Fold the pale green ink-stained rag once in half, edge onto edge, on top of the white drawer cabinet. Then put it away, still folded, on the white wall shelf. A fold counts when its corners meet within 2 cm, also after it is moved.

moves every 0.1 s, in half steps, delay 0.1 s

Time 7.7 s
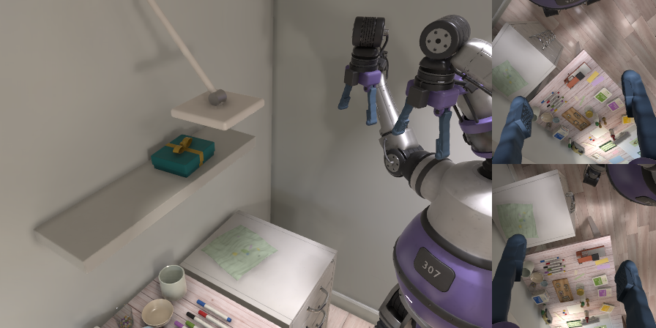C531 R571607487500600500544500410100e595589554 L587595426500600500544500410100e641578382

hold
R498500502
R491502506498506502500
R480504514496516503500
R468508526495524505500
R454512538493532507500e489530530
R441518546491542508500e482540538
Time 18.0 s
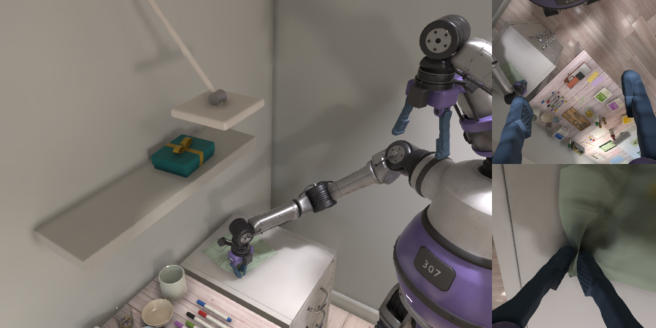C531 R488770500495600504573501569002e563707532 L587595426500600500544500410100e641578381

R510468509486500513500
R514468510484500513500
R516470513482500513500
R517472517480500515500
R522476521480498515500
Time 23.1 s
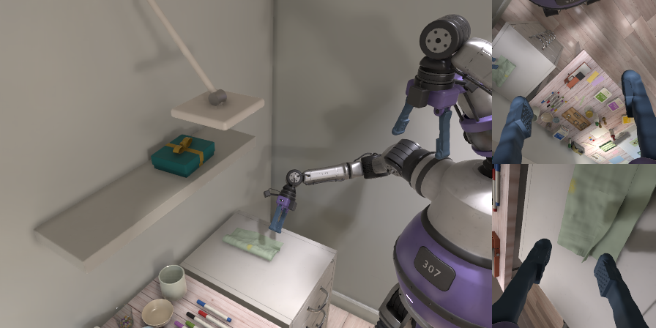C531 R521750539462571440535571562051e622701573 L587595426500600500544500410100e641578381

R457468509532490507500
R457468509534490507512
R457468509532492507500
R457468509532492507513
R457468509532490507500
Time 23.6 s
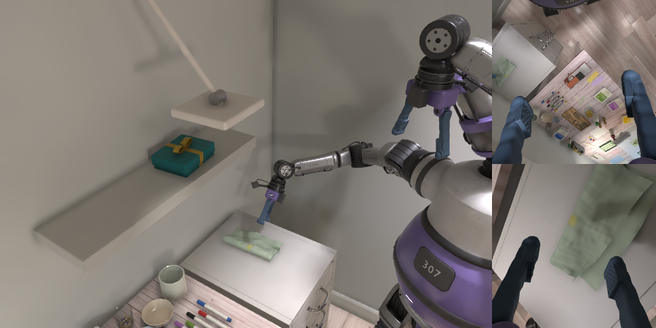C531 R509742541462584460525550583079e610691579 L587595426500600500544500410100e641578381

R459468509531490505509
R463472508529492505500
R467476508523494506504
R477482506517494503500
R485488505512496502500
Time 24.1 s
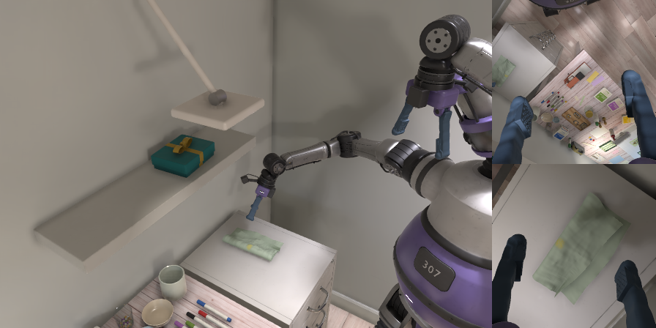C531 R499734543460589480515528595100e597680581 L587595426500600500544500410100e641578381

hold
R498498500
hold
hold
R507506495502502498496
R518512489503506493485
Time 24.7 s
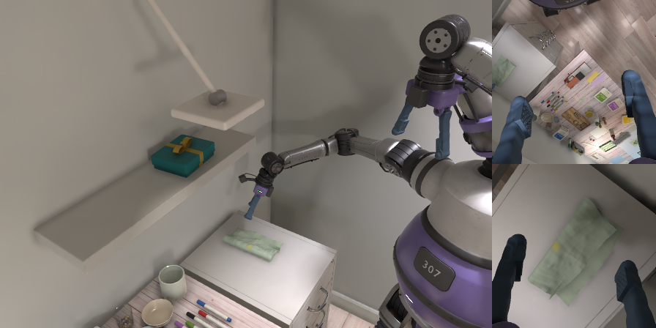C531 R498733544460590484514524596100e595677581 L587595426500600500544500410100e641578381

R532522483504508487500
R542530475503512481479
R552536469504516477500
R559538464506516473485
R561540463506518473500
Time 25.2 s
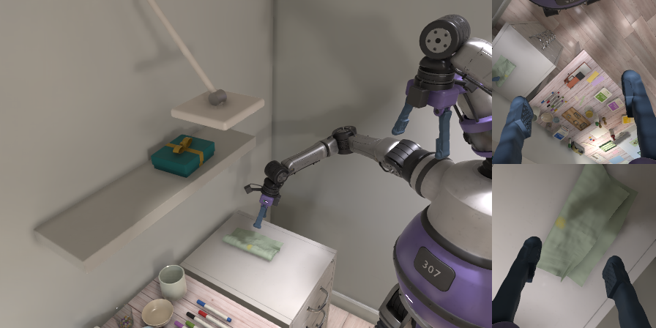C531 R509741537474596491528517594066e593675581 L587595426500600500544500410100e641578381

R563542465506518473485
R561542465506518473500
R556544468506516475496
R534552482505512483500
R511560494502506489500
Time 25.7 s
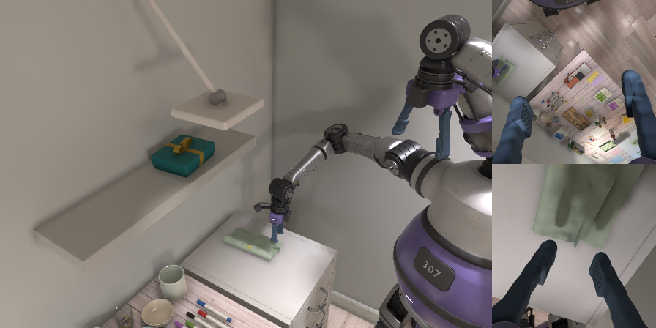C531 R525753528497600500546502589039e585672579 L587595426500600500544500410100e641578381

R498550500
R492534501
R494516503
hold
R500500500
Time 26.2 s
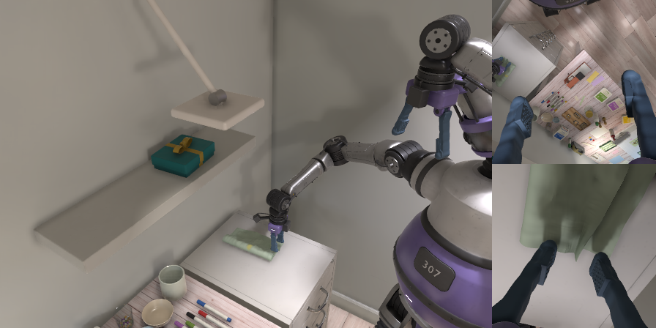C531 R524762528500600500547500588039e585683575 L587595426500600500544500410100e641578381

hold
R500502500500500500491
R501508504
R503516508500500500487
R503522508
R503524504
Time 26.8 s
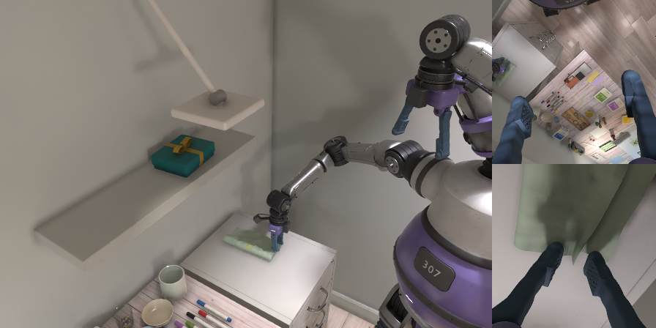C531 R525765529500600500547500588026e585684575 L587595426500600500544500410100e641578381

R500520500
R498516500500500500487
R500510500
R500506500500500500487
hold
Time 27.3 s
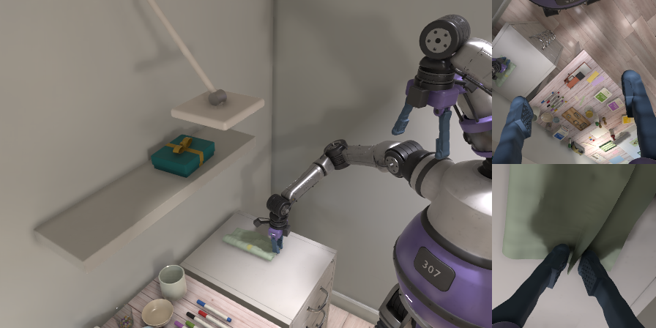C531 R525769530500600500547500588008e586687574 L587595426500600500544500410100e641578381

R500502500
hold
hold
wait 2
R500498502496500503500
R503494504492500503500
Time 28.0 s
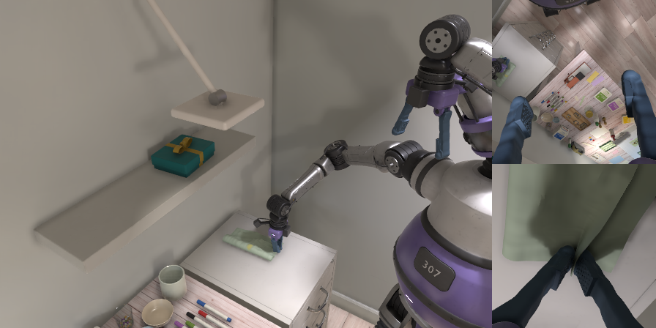C531 R525770530500600500547500588002e586687573 L587595426500600500544500410100e641578381

R503492504491500506500
R501492504489500506500
R503492504489500506500
R503492504491500506500
R500492502491500506500
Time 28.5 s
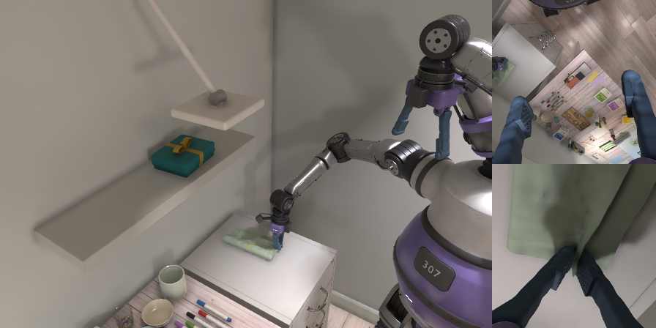C531 R525768531495599491547511588002e588681577 L587595426500600500544500410100e641578381

R500492502489500506500
R503492504489500506500
R503494504488500504500
R503496504488500504500
R501500506491500506500
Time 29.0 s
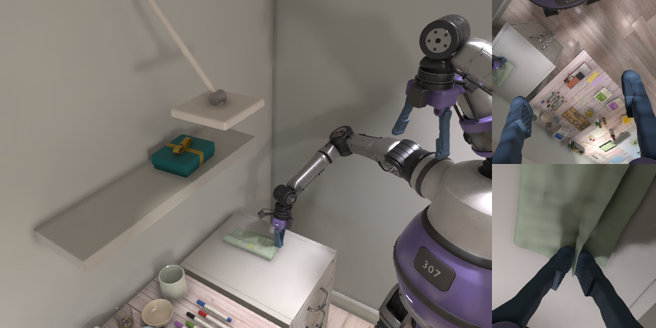C531 R526765532490598481546522586002e591676581 L587595426500600500544500410100e641578381

R503502506491500506500
R503502506489500506500
R503502506489500506500
R503502506491500506500
R503502506491500506500
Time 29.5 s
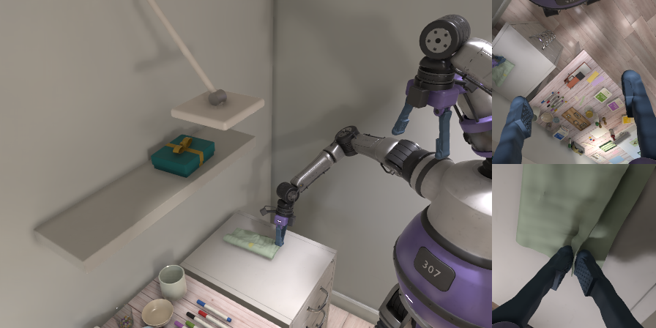C531 R526766533485595471545533583002e597677582 L587595426500600500544500410100e641578381

R503500506489500506500
R503500506489500506500
R501502506491500506500
R501502506491500506500
R503502506489500506500
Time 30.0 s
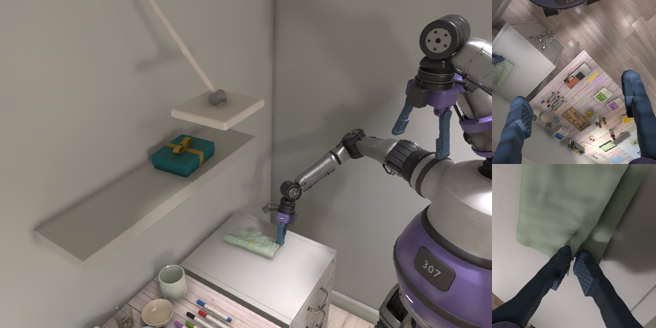C531 R527766535480590462543543580002e604680583 L587595426500600500544500410100e641578381

R503502506489500506500
R503500506491500506500
R503500506491500506500
R503500506489500506500
R503502504489500506500
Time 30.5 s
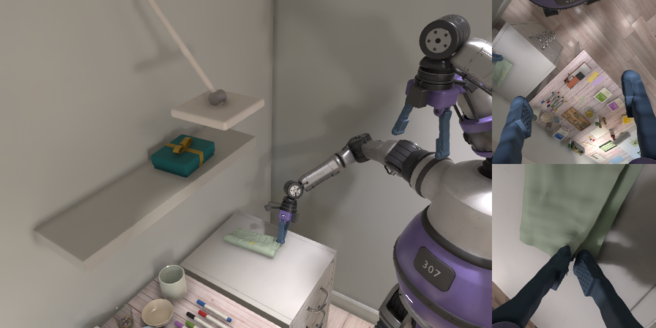C531 R528766537475585454540553575002e611685582 L587595426500600500544500410100e641578381

R501502504492500503500
R500500502496500503500
hold
hold
hold
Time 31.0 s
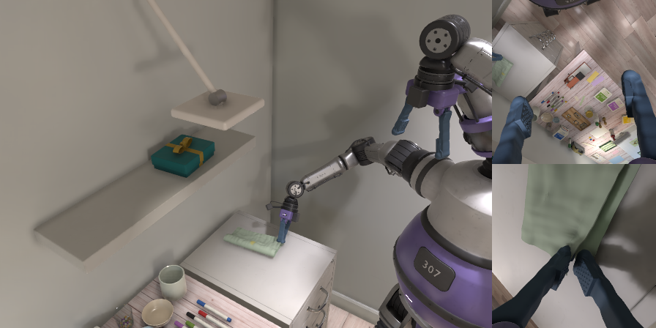C531 R528766537472582450538557572002e614688581 L587595426500600500544500410100e641578381

hold
R500498502504500497516
R500496502507500495528
R503494504509500494500
R505494507511500494500
R503490506511500494500
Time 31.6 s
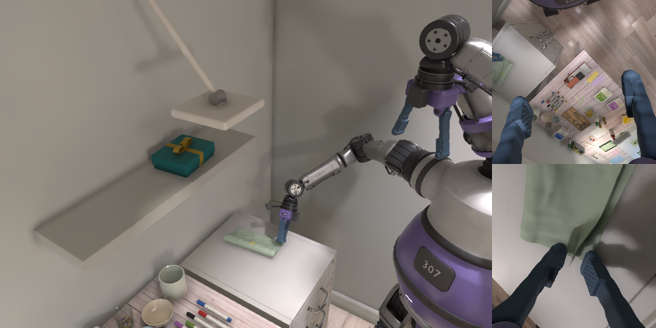C531 R529765538475586454540552575029e612685582 L587595426500600500544500410100e641578381

R503488504511500494500
R503484504513500494500
R503480506515500491500e487480504
R503478506515500491500e492496499
R501478506517500491500e492500499
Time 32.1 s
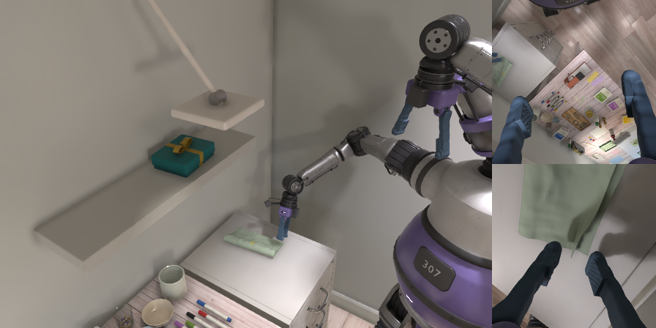C531 R529761539481592466543539581030e609678584 L587595426500600500544500410100e641578381

R501482504517494491500e482492501
R498482502515484493504
R496488499512476498500
R495494495508468501506
R493498495506466501500
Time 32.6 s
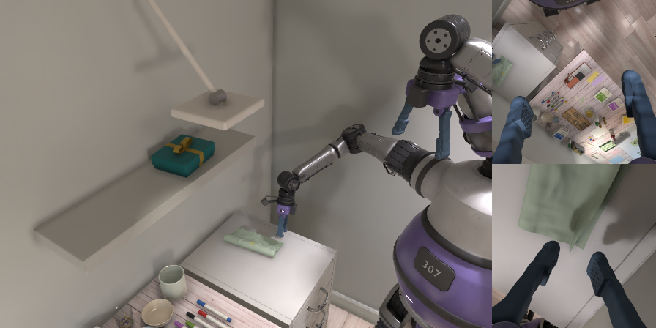C531 R529757540489597477533525591036e604675584 L587595426500600500544500410100e641578381

R493498495507466503503
R493498495507464503500
R493498495506464501500
R491496495506466501500
R493498495507466503505
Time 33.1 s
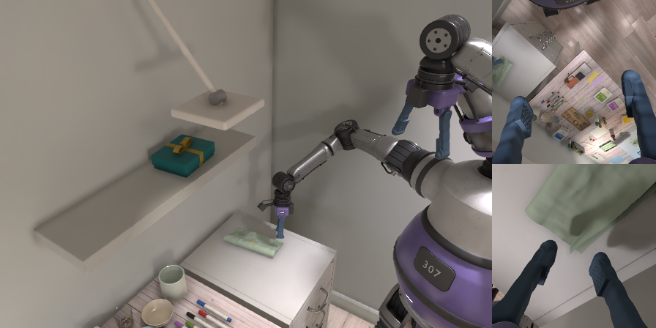C531 R527756538495598480500520598039e596671583 L587595426500600500544500410100e641578381

R493498495507466503500
R493496493506466501503
R493496493506466501500e462468490
R493498495507466503500e464464490
R493498495507466503500
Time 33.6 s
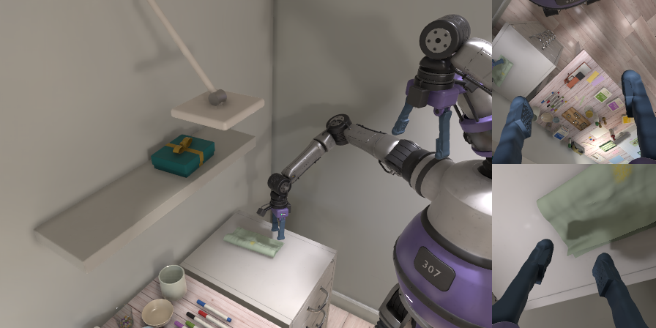C531 R525755537499599486467513594047e587664582 L587595426500600500544500410100e641578381

R493498497506466501505
R491496495506466501500e449442476
R491496495506464501500e454450477
R493498493506464501500e464466478
R493498493507466503505e470472479
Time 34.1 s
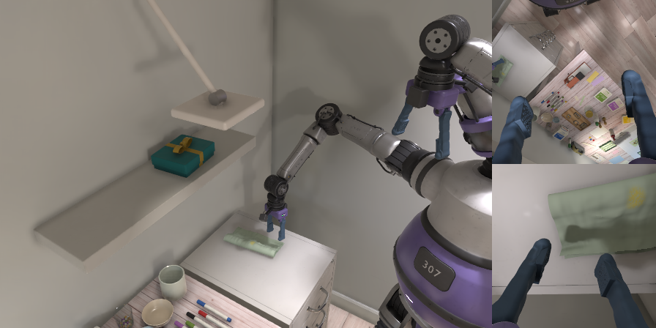C531 R523754536501600492437507578052e575650576 L587595426500600500544500410100e641578381

R491498495507466503500
R493498495506466501500
R493498495504468501500
R493498497504474501503
R496498499504480501500
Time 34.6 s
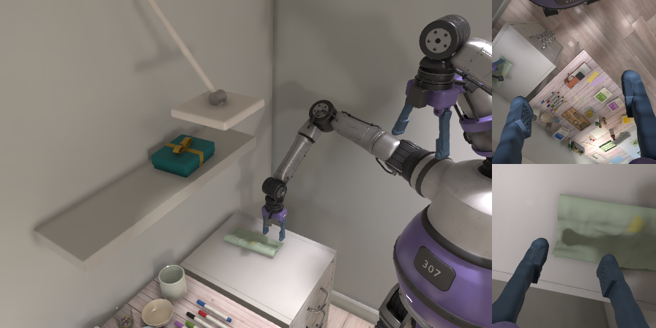C531 R521754534501600498416502555060e568644571 L587595426500600500544500410100e641577381

R498498498502486502500
hold
hold
hold
R498508498500498500480
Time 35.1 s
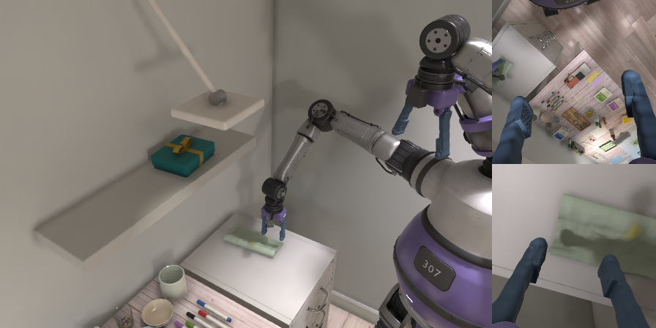C531 R520754534500600499412500547060e567643570 L587595426500600500544500410100e641577381

R497520496
R497534496500498500500
R498540498
R500536500e471500470
R500526500500500500500e475498474
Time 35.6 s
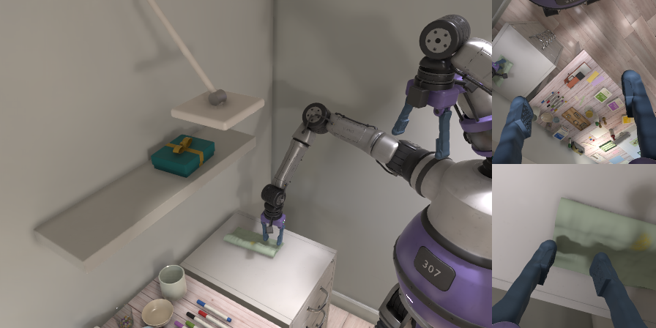C531 R520761533500600500411500546040e561644565 L587595426500600500544500410100e641577381

R500512500e487498486
hold
R500500500
hold
hold
R500498500 L500506500
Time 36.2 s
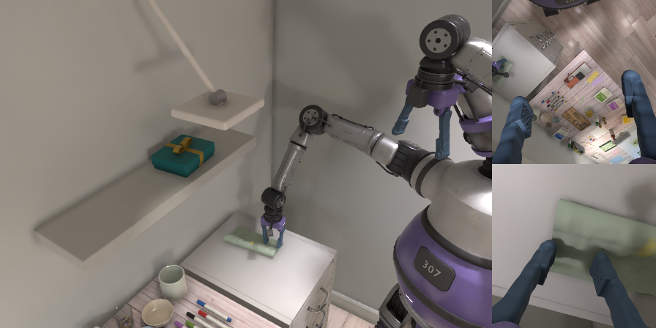C531 R520764533500600500411500546040e558643561 L587595426500600500544500410100e641578381

Re510508511 L500516500e500514500
Re517516517 L500524500e500526502
Re519522519 L500528500e501532504
Re519520517 L500530500e500532502
Re519522517 L500530500e498532500
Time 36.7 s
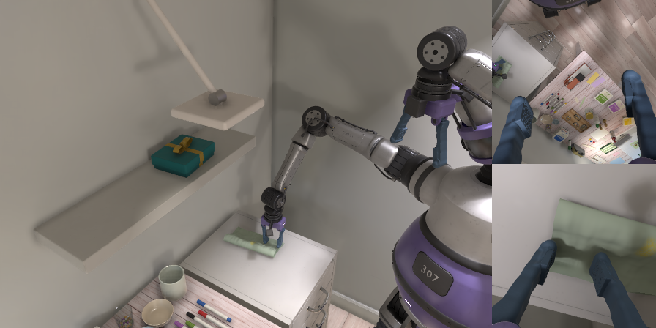C531 R520764533500600500411500546040e561646564 L587601426500600500544500410100e642582381

R500500500e514520514 L500524500e498526500
R500502500e509514507 L500516500e500516500
hold
hold
hold
hold
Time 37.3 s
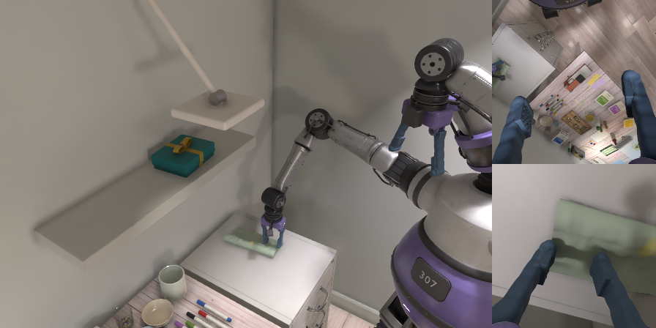C531 R520764533500600500411500546040e564651567 L587606426500600500544500410100e641588381

R500512500500500500497
R500526500
R500530502
R498524502
R500514500
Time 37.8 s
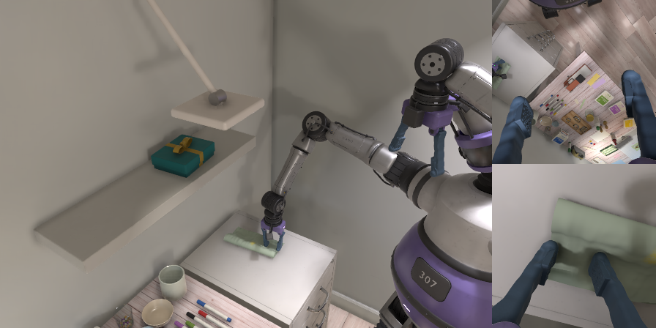C531 R520769533500600500411500546037e561652564 L587606426500600500544500410100e642588381

R500506500500500500490
R498506502500500500490
R494506503500500502490
R493506505500500502490
R493506505502500500491
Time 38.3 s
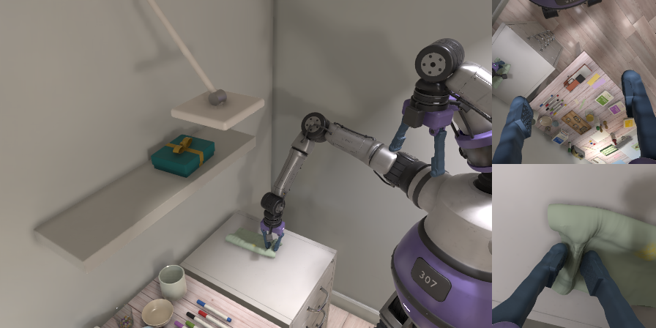C531 R519770533500600500411500546017e560652563 L587606426500600500544500410100e642588381

R493508505502500500492
R493506505500500500495
hold
hold
hold
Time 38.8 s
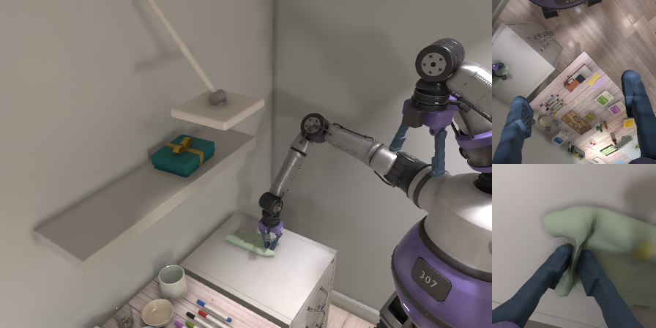C531 R518770534500600500411500546004e559653563 L587606426500600500544500410100e641588381

hold
hold
hold
R500492502
R500474502
R502450500
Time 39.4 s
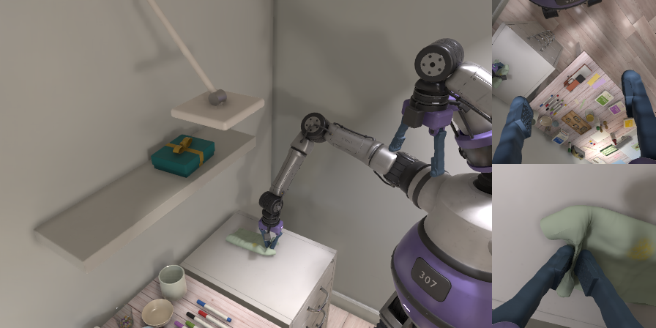C531 R518769534500600500411500546003e560652563 L587606426500600500544500410100e641588381

R506432497e545490539
R509426494e557504547
R512426490e546496535
R514424487500502500500e526452508
R516410487500508500500e519418493
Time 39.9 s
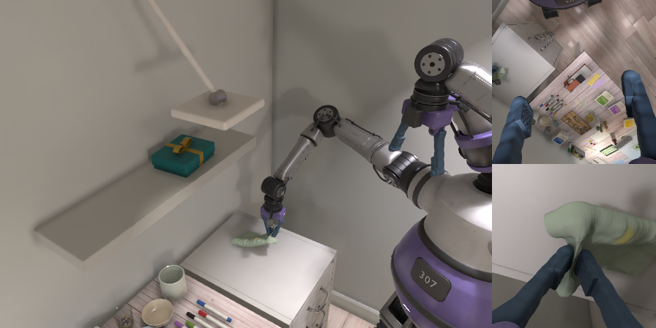C531 R520750532499600499411500546003e572651573 L587605426500600500544500410100e641588381

R516404489500514500500
R511418490498524502500
R504438489497532505500
R500452490497536505500
R498458490497536507500
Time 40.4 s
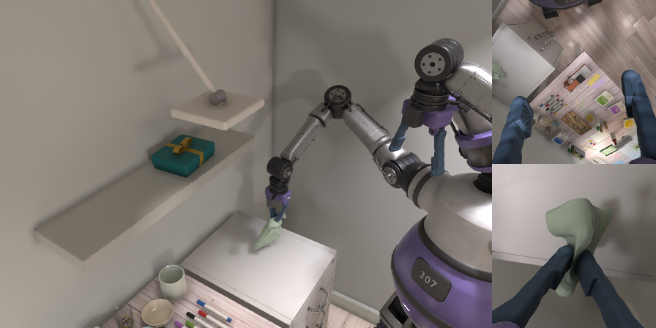C531 R523728529496600498423498564003e578631571 L587606426500600500544500410100e641588381

R498462490495534507500
R498462490495534507500
R499462492497536505500
R499462492497536505500
R496462490495534507500
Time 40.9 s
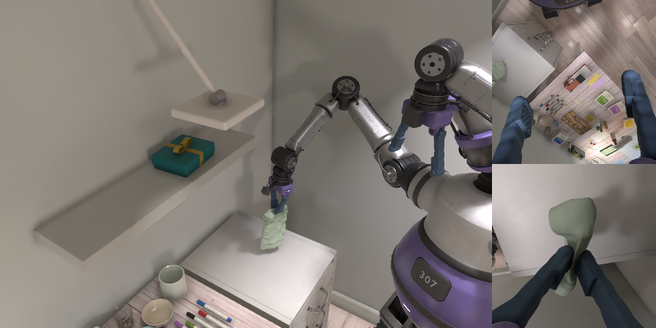C531 R522717527489599498449497586003e583622569 L587606426500600500544500410100e641588381

R498462490495534507500
R499462492497534507500
R499462492497534507500
R498462490495536505500
R499462492495536505500
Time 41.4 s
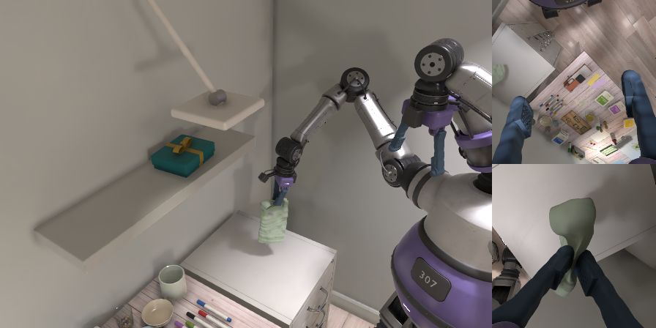C531 R522707525482598499480498598003e589614566 L587606426500600500544500410100e641588381

R499462492497534507500
R499462492497534507500e516478487
R499462492497536507500e516492499
R499462492497536507500e513500506
R499462492497534505500e511502506
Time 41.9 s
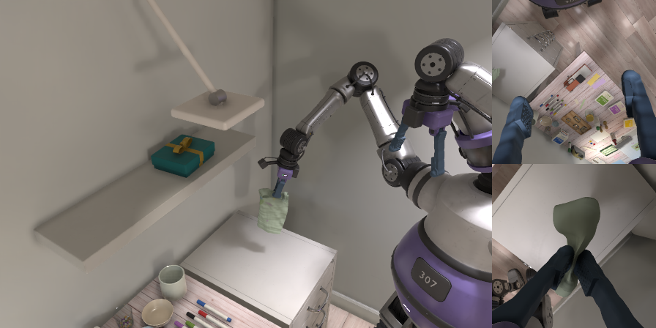C531 R521696522476597502514501599003e593608563 L587606426500600500544500410100e641588381

R499462492495534505500e509502507
R497462492495534507500e507504507
R497462492495534507500e507502503
R495462493493536505500e508496497
R495460495493536505500e506498501
